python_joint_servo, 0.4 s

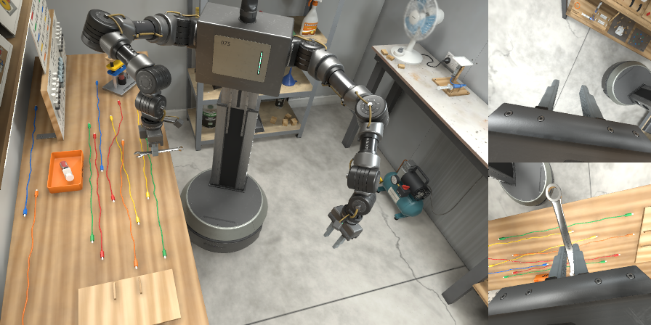R joints 114 28 -115 103 -72 17 46, 527 -222 1112, 0 0 -100, 89 45 0, 13. L joints 94 39 -126 56 -51 27 -117, 652 445 969, 13 -18 -97, -80 -60 0, 40. Torso joints 839. Base. Camera 1388 112 2050, -69 -2 -73, -15 98 12
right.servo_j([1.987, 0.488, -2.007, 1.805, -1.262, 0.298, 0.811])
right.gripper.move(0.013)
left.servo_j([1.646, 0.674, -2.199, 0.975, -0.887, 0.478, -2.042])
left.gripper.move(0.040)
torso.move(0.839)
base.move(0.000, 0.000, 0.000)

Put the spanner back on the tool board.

right.servo_j([1.986, 0.491, -2.009, 1.799, -1.262, 0.300, 0.803])
right.gripper.move(0.007)
left.servo_j([1.642, 0.662, -2.201, 0.960, -0.888, 0.485, -2.041])
base.move(0.002, 0.000, 0.032)
